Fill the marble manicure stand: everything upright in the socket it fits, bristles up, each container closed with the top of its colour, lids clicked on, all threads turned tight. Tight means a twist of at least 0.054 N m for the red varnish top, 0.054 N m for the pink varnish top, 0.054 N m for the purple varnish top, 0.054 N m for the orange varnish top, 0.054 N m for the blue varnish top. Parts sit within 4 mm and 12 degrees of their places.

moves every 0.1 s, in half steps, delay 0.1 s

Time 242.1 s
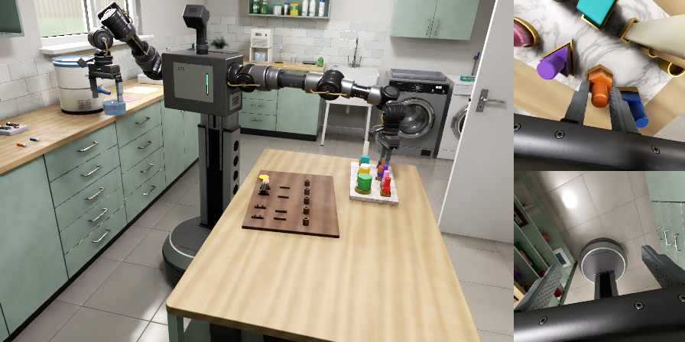C523 R359587614500600500409500542110e352517678 L636647619499600500480500598028e579573654

L500500500500378500500
L500498500500378500500
L500498500500378500500
L500498500501378497500
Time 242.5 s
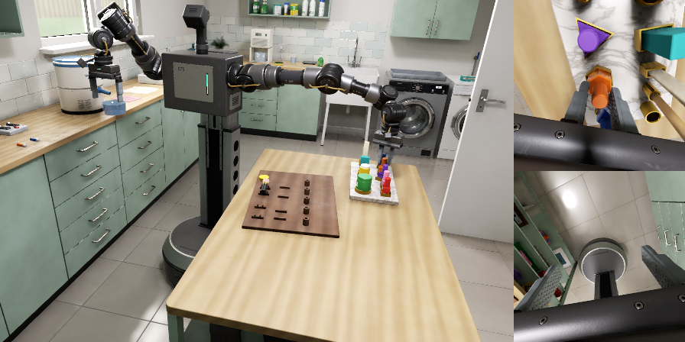C523 R359587614500600500409500541110e352517678 L636647619499600500414500552028e576566651

L501498502502378499500
L500498500500380500500
L500498500500378500500
L501498502499378498500
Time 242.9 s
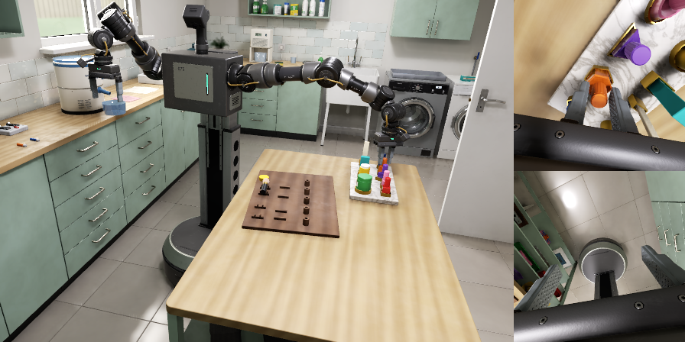C523 R359587614500600500409500541110e352517678 L636647619499600500404500471028e575559650

L501500502501378497500
L501500502500380500500
L500498500500380500500
L500498500500378500500
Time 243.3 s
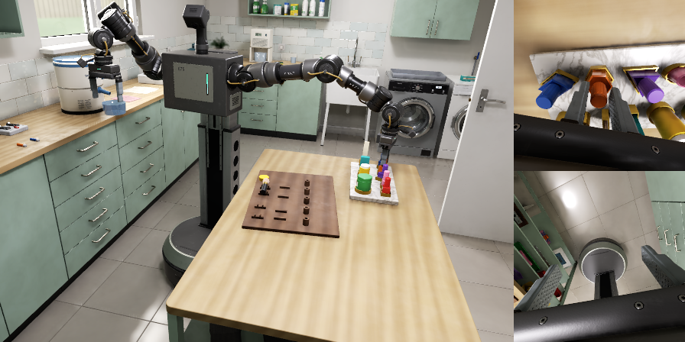C523 R359587614500600500409500542110e352517678 L636647619500600500457500410028e575556651

L500500500502378499500
L500500500500380500500
L499500503500402500500
L499500503500428500488
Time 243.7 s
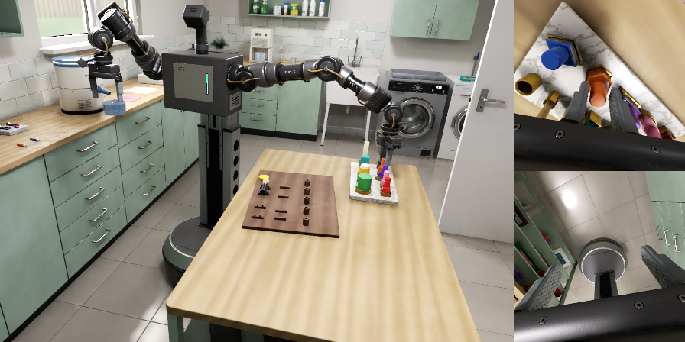C523 R359587614500600500409500542110e352517678 L636647619500600500537500407028e576557652

L499500503502460499500
hold
hold
L500500500500508500500
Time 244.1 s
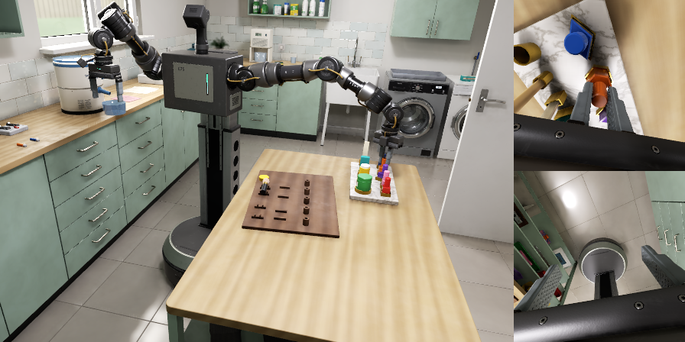C523 R359587614500600500409500541110e352517678 L636647619500600500567500425019e576558653

L500500500500546500500
L500500500500590500500
L500502500500616500500
L500502500500622500500
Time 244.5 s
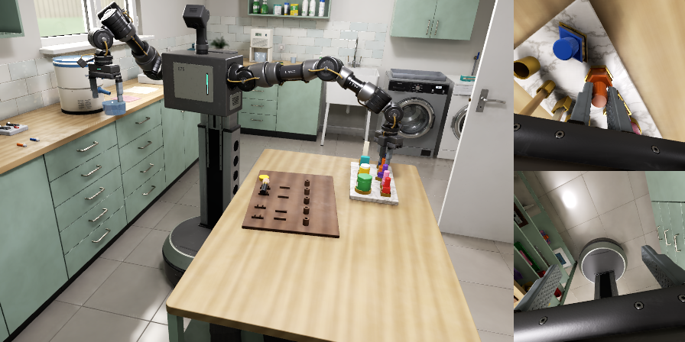C523 R359587614500600500409500541110e352517678 L636647619500600500542500409019e576557652

L500502500500622500500
L501502497500622500500
L501502497500622500500
L499502498500622500500
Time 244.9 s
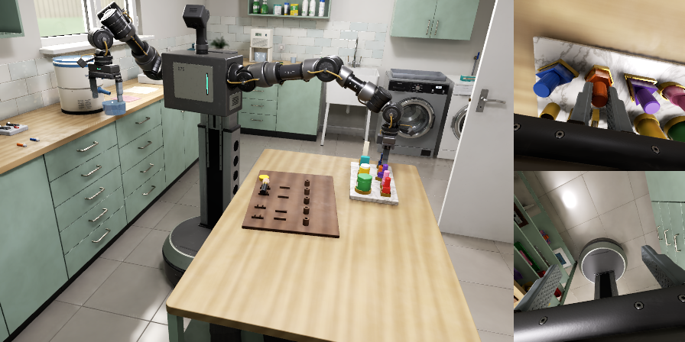C523 R359587614500600500409500541110e352517678 L636647619500600500461500408019e575556651

L499502498500620500500e500518491
L500502500500620500500
L500502500500622500500
L500502500498622501500
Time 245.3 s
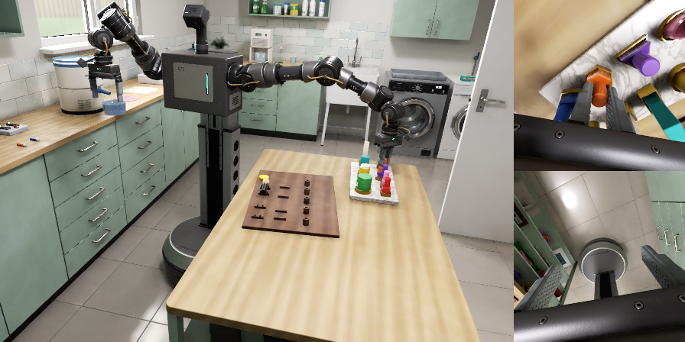C523 R359586614500600500409500542110e352517678 L636647619500600500406501467019e574559649

L500502500500620500500
L500502500500620500500
L499502498500622500500
L499502498500622500500
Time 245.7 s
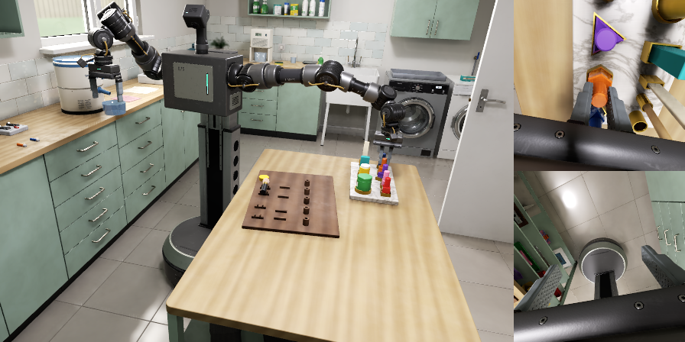C523 R359587614500600500409500542110e352517678 L636647619500600500412500547019e576564650

L500502500500622500500
L500502500500620500500
L500502500500620500500
L500502500500618500500
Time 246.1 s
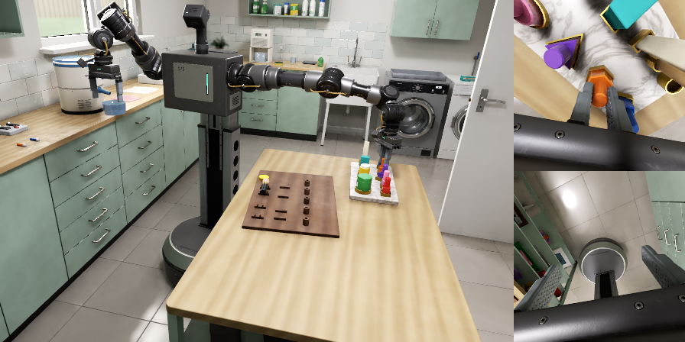C523 R359587614500600500409500542110e352517678 L636647619500600500476500597019e578572654

L500502500498598501500
L500502500500572500500
L500500500500540500500
hold
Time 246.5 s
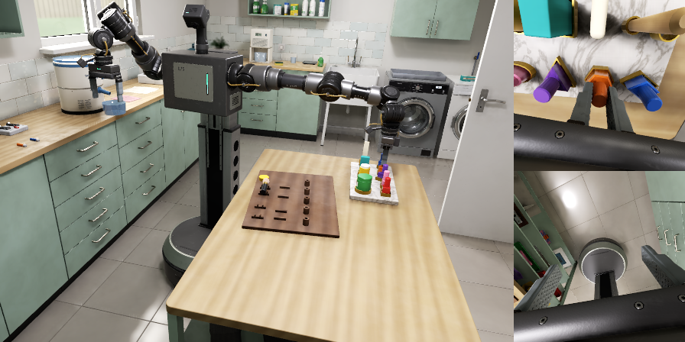C523 R359587614500600500409500541110e352517678 L636647619500600500542500591019e580576656

hold
L500500500500500500500
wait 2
L499500498500500500510
L499500498500500500509
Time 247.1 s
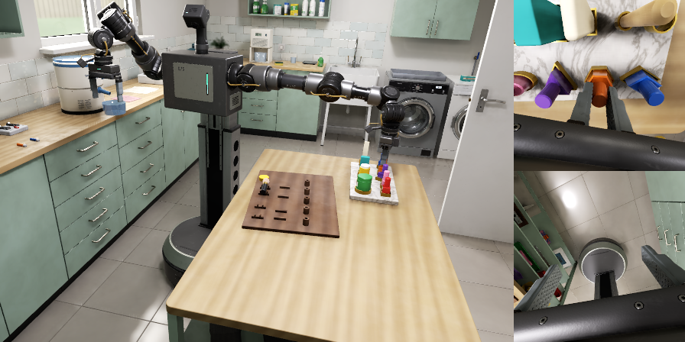C523 R359587614500600500409500542110e352517678 L636648619500600500549500587019e580576656

hold
L500500500
L500500500500474500500
L500498500500430500500
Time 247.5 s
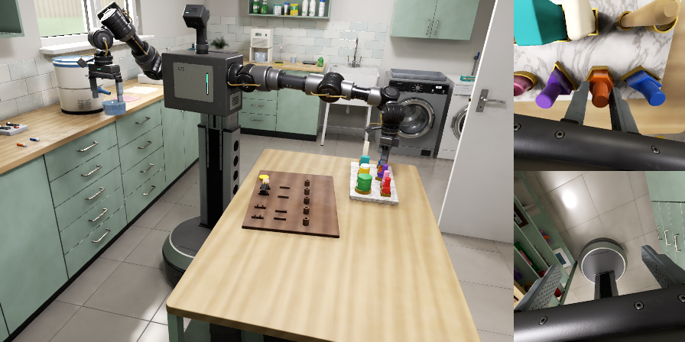C523 R359587614500600500409500542110e352517678 L636648619500600500549500587028e580576656

L500498500500394500500e496488493
L500498500500380500500
L500500500498378501500
L500498500500378500500e489468483
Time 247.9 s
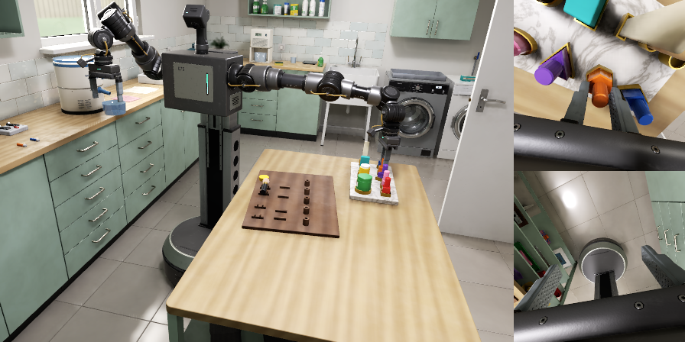C523 R359587614500600500409500542110e352517678 L636648619500600500491500600028e579574655

L500498500500378500500
L500498500500378500500
L500498500499378498500
L500498500499380498500
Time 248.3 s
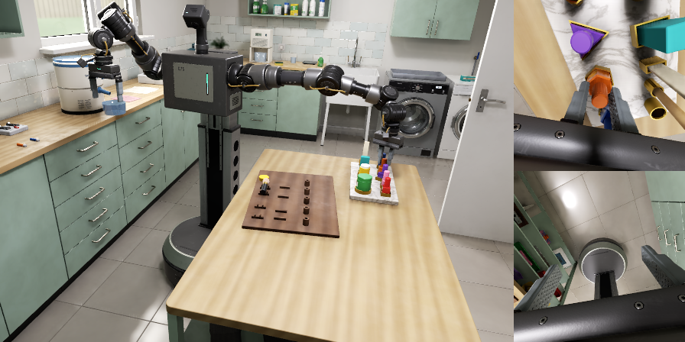C523 R359587614500600500409500542110e352517678 L636648619499600500420500560028e577567651

L500498500502378499500
L500500500500378500500
L502500499500378500500
L501500502500378500500
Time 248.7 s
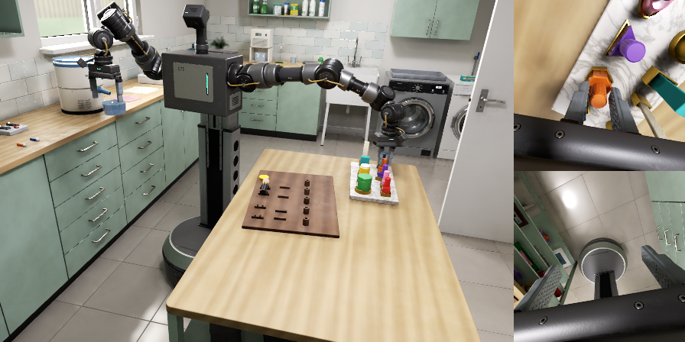C523 R359587614500600500409500542110e352517678 L636647619500600500402500481028e575560649

L501498502500380500500
L500498500502378499500
L501498502502378499500
L501498502500380500500
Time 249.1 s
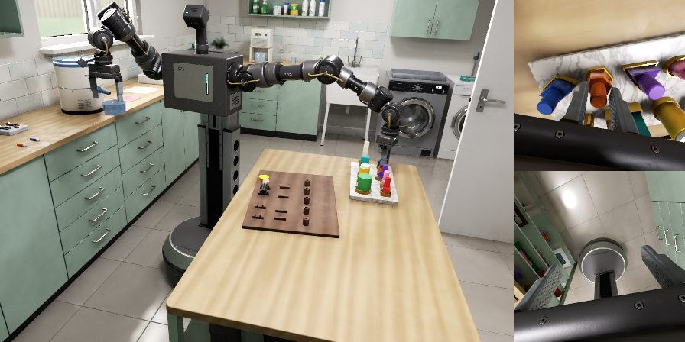C523 R359587614500600500409500541110e352517678 L636648619500600500448500414028e575557651

L499500503500380500500
L498500501500378500500
L498500501502392499500
L500500500502412499500
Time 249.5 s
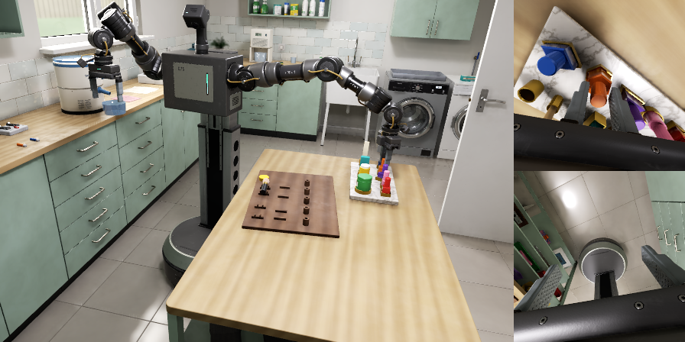C523 R359587614500600500409500541110e352517678 L636647619500600500528500404028e576557652

L501500502502444499488
L500500500500474500500
hold
L499498503500500500500
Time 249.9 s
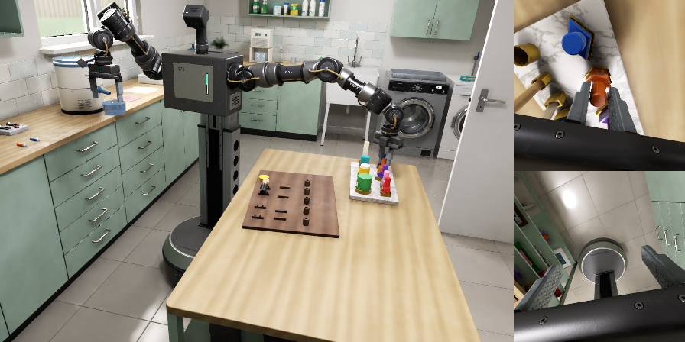C523 R359587614500600500409500541110e352517678 L636648619500600500566500425020e576558652

L501498502500526500500
L500500500500570500500
L500500500500606500500
L500500500499620498500
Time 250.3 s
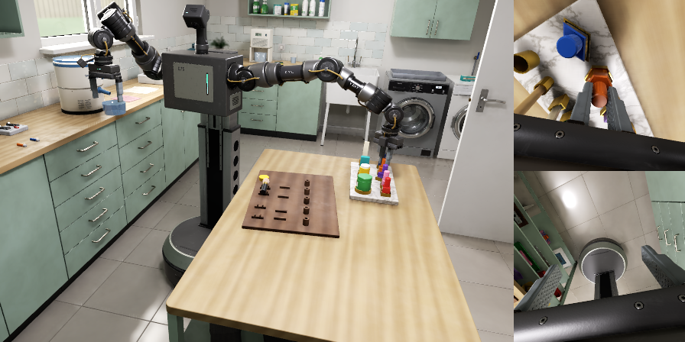C523 R359587614500600500409500541110e352517678 L636648619500600500551500414020e576558652

L502500499500622500500
L502500499500622500500
L502500499500622500500
L499500498497620499500
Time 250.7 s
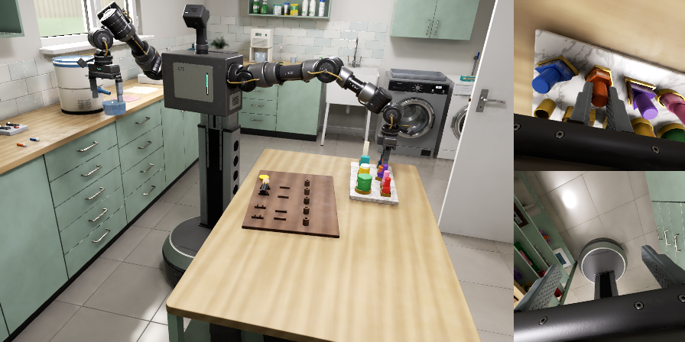C523 R359587614500600500409500542110e352517678 L636648619500600501471501404020e575557651

L499500498498622501500e498514492
L499500498500620500500
L500502500500622500500
L500502500498622501500
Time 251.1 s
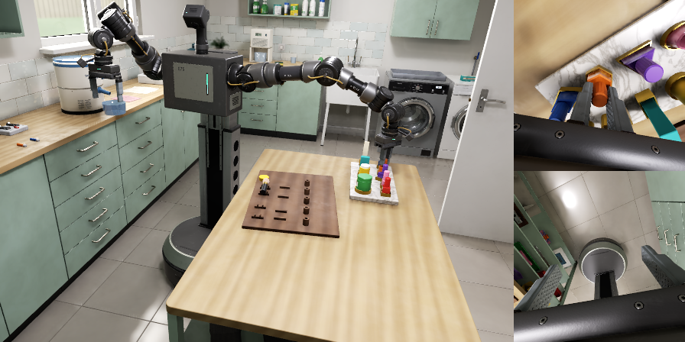C523 R359587614500600500409500541110e352517678 L636648619500600501410500457020e575559649

L498502501498622501500e509534504
L500502500500622500500
L500500500500622500500
L500500500500620500500
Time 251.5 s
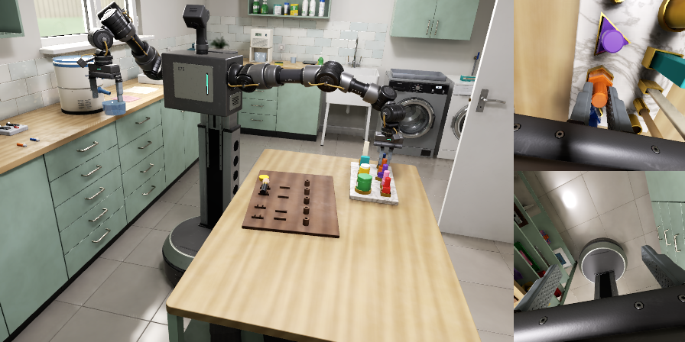C523 R359587614500600500409500542110e352517678 L636648619500600500408500538019e576565650

L500500500500622500500
L500500500500622500500
L500500500498622501500
L500502500498622501500
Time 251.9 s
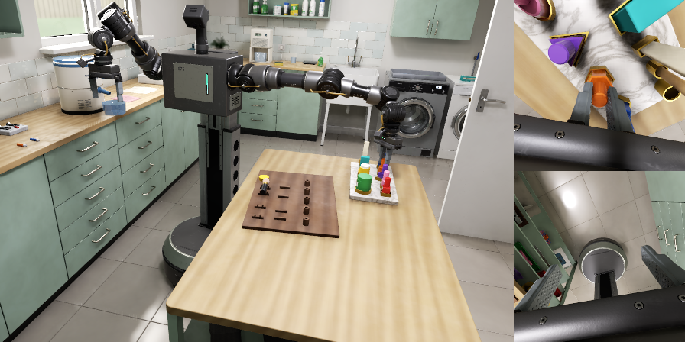C523 R359587614500600500409500541110e352517678 L636648619500600501465499594019e579573654

L500500500498610501500
L500500500500588500507
L499500498500556500500
L499500498500528500500
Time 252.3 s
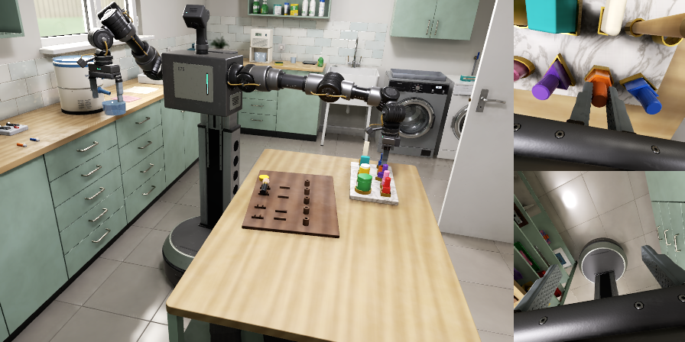C523 R359587614500600500409500541110e352517678 L636648619499600500537500593020e580576656

hold
hold
hold
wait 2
L500500500499500498513
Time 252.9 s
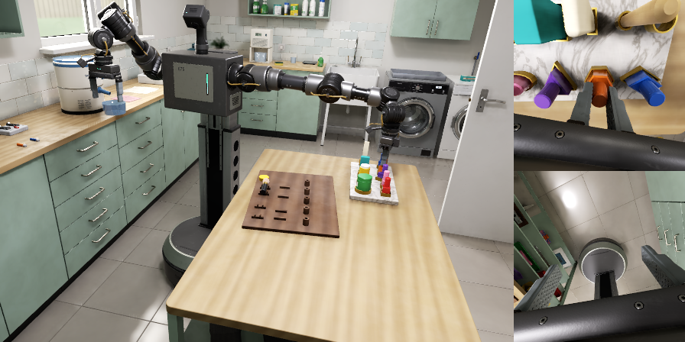C523 R359587614500600500409500541110e352517678 L636648619500600501548500588019e580577656

hold
hold
hold
hold
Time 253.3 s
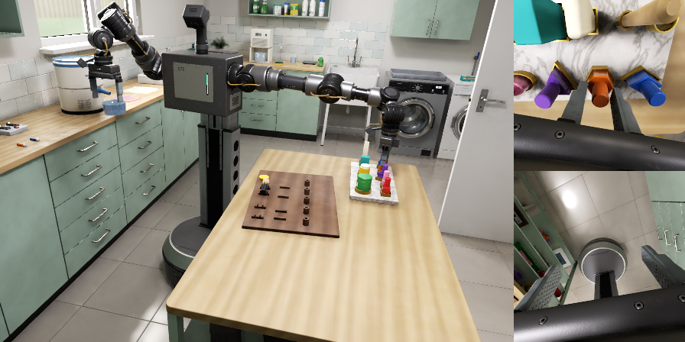C523 R359587614500600500409500542110e352517678 L636648619500600500548500588032e580577657

hold
L498494501
L500482500
L497460499500498500500
L495436498498496501500
L486412496498486501500
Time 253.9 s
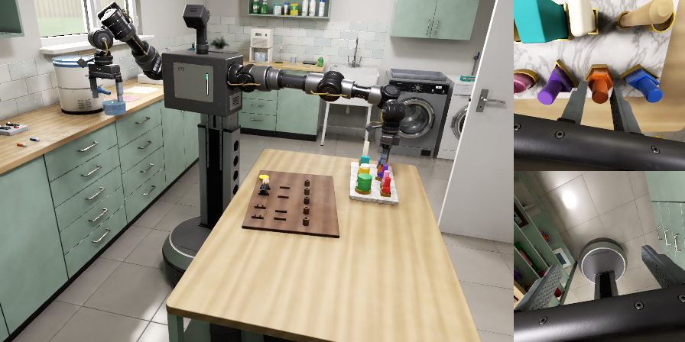C523 R359587614500600500409500542110e352517678 L636645619500600500548500588032e579574656

L476390493496474502500
L462390489495456503500e457378467
L448408485491442505500e436370453
L434442479489428506500e424390441
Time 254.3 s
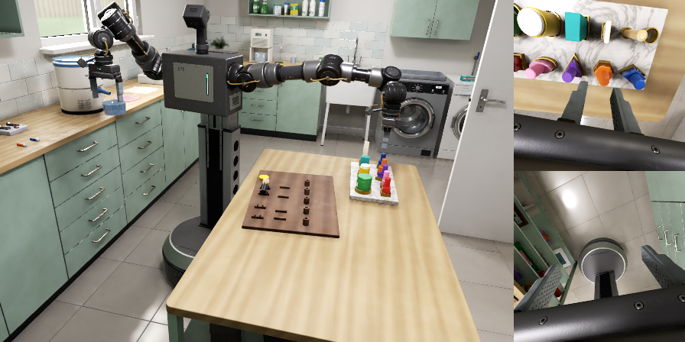C523 R359586614500600500409500542110e352517678 L632626618499600497533503594032e575554652

L424472473489416508500e421414443
L418492472488408511500
L418500474488408516500
L418500474489408517500
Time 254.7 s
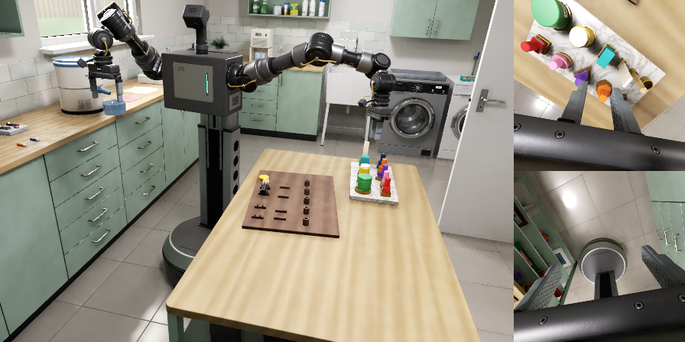C523 R359587614500600500409500541110e352517678 L618618613498599489478511597032e559535641

L418498474490408519500
L418498474490408519500
L419498473489410522500e451450497
L417498473488408525500e455454502
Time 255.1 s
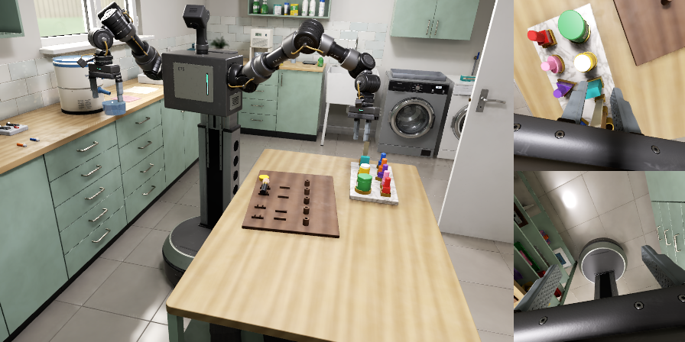C523 R359586614500600500409500542110e352517678 L602618608497598479425511565032e547524638

L418498472490408528500e459456509
L419498473491410530500e465458515
L419498473490412533500e468462517
L417500473491412534500e473466517
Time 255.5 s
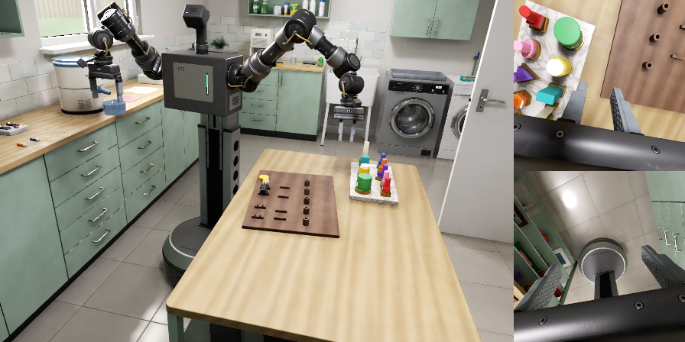C523 R359587614500600500409500542110e352517678 L586618602495595470400497508032e539515639

L417506473493412538500e479474516
L418516474498416542500e491484512
L416528475499418548500
L417536473501420552500e540502531
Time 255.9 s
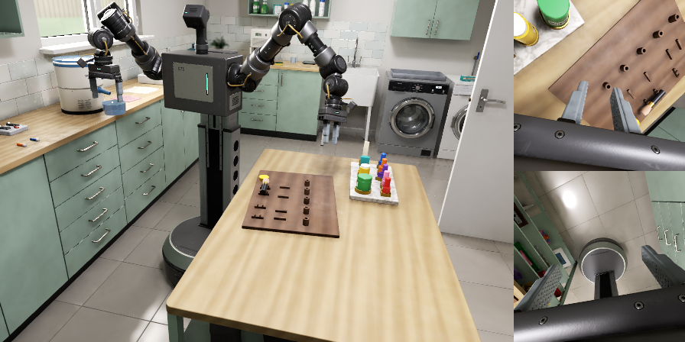C523 R359587614500600500409500542110e352517678 L570619597492592462417473452032e535510642

L415540474502420554500e573510554
L415540474502422554500e582522553
L415538474502422554500
L417538473502422554500
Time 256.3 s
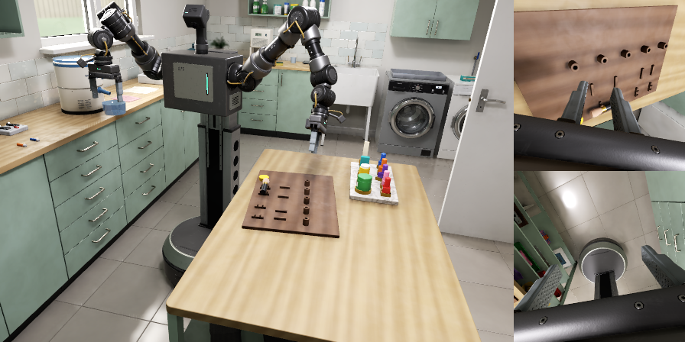C523 R359587614500600500409500541110e352517678 L555626592483588456460453421032e546512650

L416538471502420554500
L416540471502420554500e529548477
L419538473502422554500e521552468
L419540473502422554500e517560461
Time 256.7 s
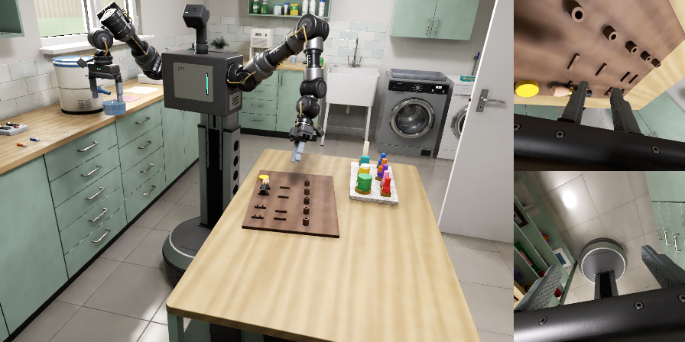C523 R359587614500600500409500542110e352517678 L536635585478581445531453418032e554520648

L421538473502422554500e515566457
L421540473502422554500e506570449
L422538474502422554500e491568439
L433534477503432546500e477558437
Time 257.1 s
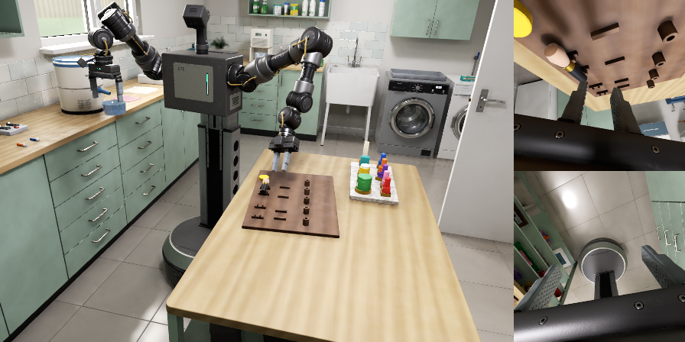C523 R359586614500600500409500542110e352517678 L521643580482574435582475449032e557533640

L447526483501446536500e469540444
L467516490501468522500e473522463
L485506497500486512500
hold
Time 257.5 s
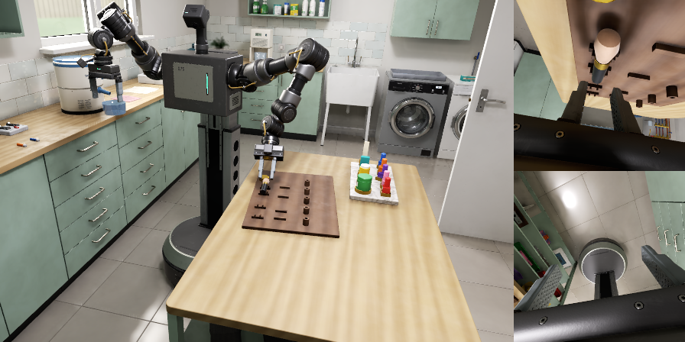C523 R359587614500600500409500541110e352517678 L510648576489571431599499483032e552541629

hold
hold
L500506500
L499512498
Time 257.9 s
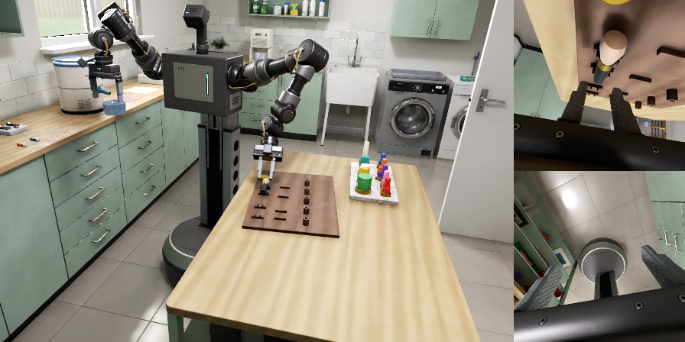C523 R359586614500600500409500541110e352517678 L510648576489571430599501485032e552542629

L502524499
L502530499499498498500
L503534501
L500530500500500500500
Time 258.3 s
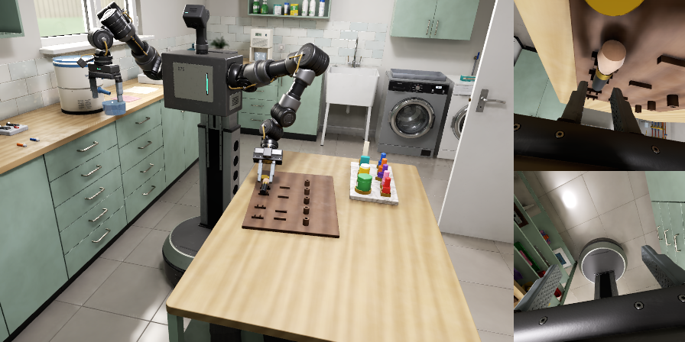C523 R359587614500600500409500542110e352517678 L510652576489571430599500485032e553546627

L500522500
L498512501
hold
hold
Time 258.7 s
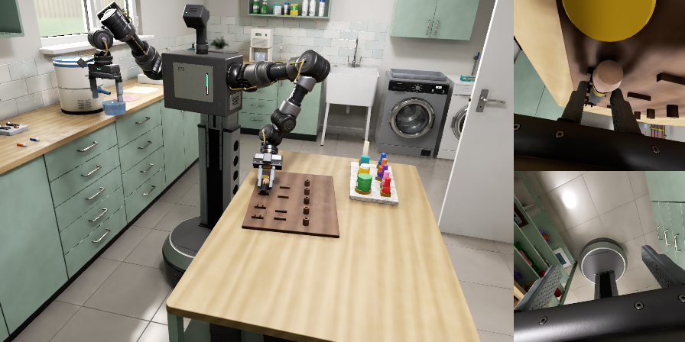C523 R359587614500600500409500541110e352517678 L510657576489571430599500485032e554552626

L500500500
L500500500500500500468
hold
hold
hold
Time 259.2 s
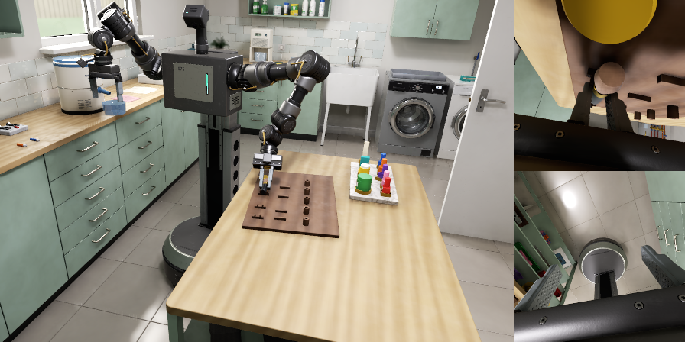C523 R359587614500600500409500542110e352517678 L510657576489571430599500485019e554552626

hold
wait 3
L501488502e493482499
L505474504501502497500e489464504
L521450514505506488500e486428519
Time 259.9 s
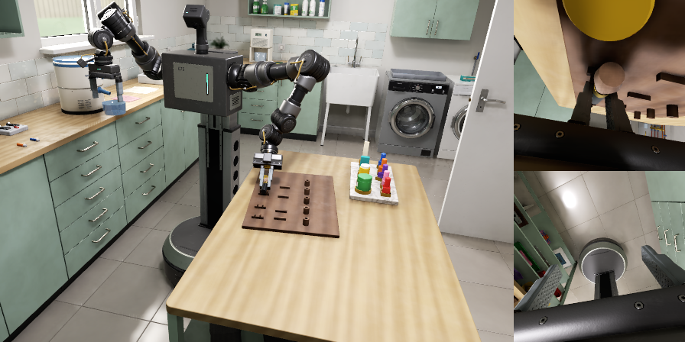C523 R359587614500600500409500541110e352517678 L510656576489571430599500485018e554551626

L541430525510508481500e481398536
L565412540512512473500e470370553
L581408549515516465500e460362565
L589406554517518461500e475376587
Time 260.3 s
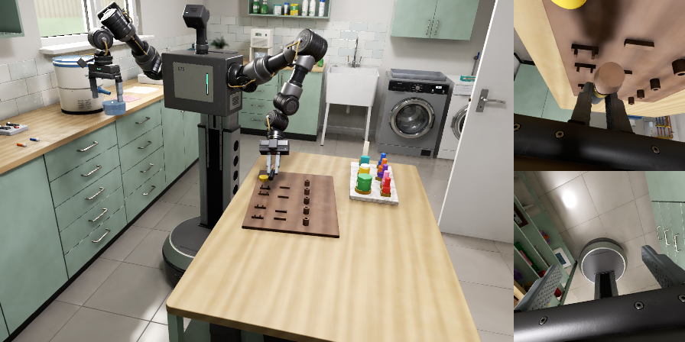C523 R359587614500600500409500542110e352517678 L519642582494576435597488477018e550533633

L591406553519518460500e505404609
L593412554519518460500e533436623
L597420556521518459500e544462622
L604444561524520457500e546488605
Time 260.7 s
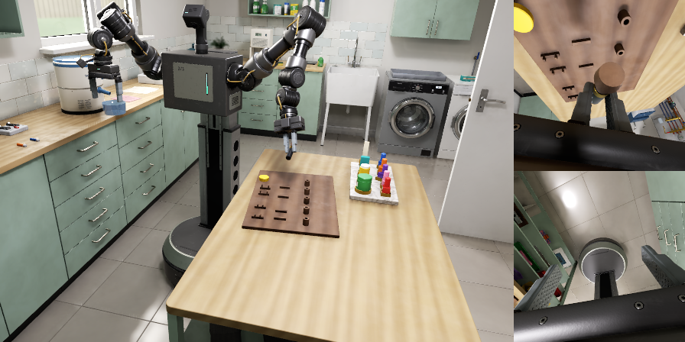C523 R359587614500600500409500542110e352517678 L536625592508583445587467462018e551513653

L611468565528524455500e546508584
L620488569533528452500e536514562
L621498571536528453500
L622500572537528455500e514504533
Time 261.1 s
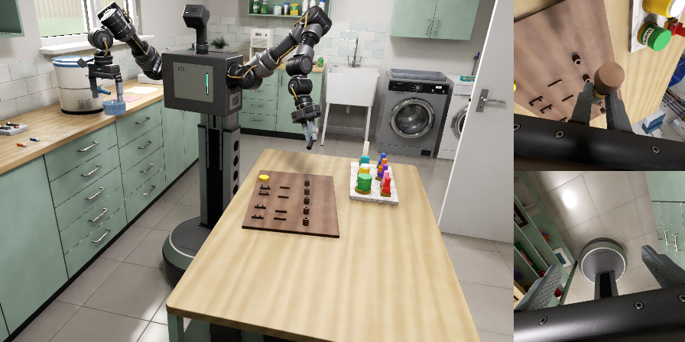C523 R359587614500600500409500541110e352517678 L558619605525587458566453441018e560513672

L622500572538528457500e514506529
L620498573540528457500e509504520
L624498576543528458500e497496506
L623496574544528460500e496494500
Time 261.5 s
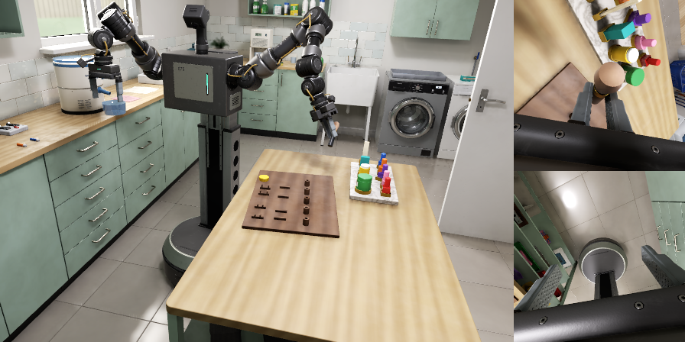C523 R359587614500600500409500541110e352517678 L582619619543586474539456419018e563514678

L623496574546528463500e497496495
L620496573547526465500
L619498572548526467500
L608508564545524471500
